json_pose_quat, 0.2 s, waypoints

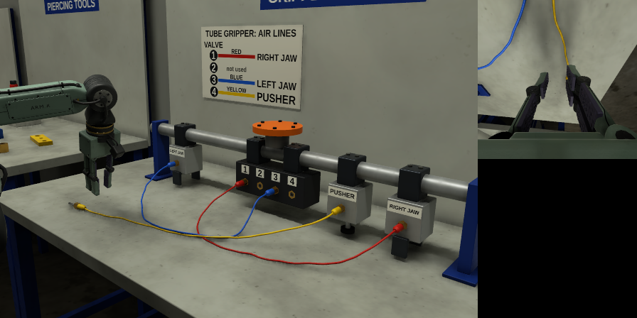R 635 304 903, 8 27 -96, -100 -1 -9, 30. Base. Camera 52 -713 1263, 71 65 -26, 68 -74 0
{"arm": {"position": [0.635, 0.304, 0.903], "rotation": [0.124, -0.708, 0.693, 0.066], "gripper": 0.030}, "base": [0.000, 0.000, 0.000]}

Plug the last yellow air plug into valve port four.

{"arm": {"position": [0.615, 0.350, 0.887], "rotation": [0.085, -0.756, 0.642, 0.097]}}
